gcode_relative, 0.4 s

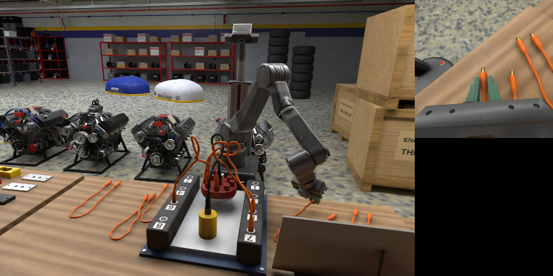R 443 366 52, -47 37 -80, 60 80 2, 14. Base. Camera 1448 170 577, -93 -21 -29, -22 98 1

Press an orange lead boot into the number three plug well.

G91 G1 X-9.5 Y-28.0 Z33.8 A-9.8 B-15.2 C4.0 S0.5
